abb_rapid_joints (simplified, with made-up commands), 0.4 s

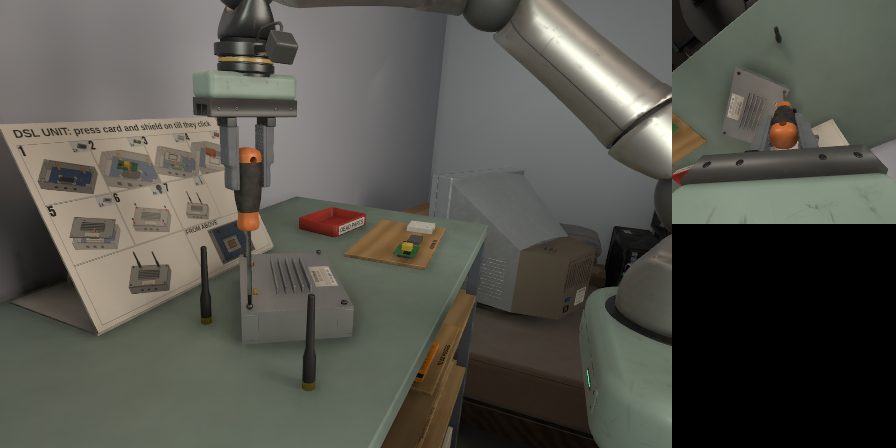R joints 23 49 76 87 -48 82 -99, 550 202 220, -1 0 -100, 43 90 0, 31. Torso joints 476. Base. Camera 228 651 322, 39 -88 -28, -91 -42 4
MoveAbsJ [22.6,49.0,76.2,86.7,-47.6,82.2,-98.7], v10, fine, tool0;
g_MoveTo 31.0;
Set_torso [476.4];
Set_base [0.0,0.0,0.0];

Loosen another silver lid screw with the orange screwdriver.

MoveAbsJ [19.8,42.1,67.1,86.6,-39.3,77.6,-56.1], v100, fine, tool0;
g_MoveTo 21.9;
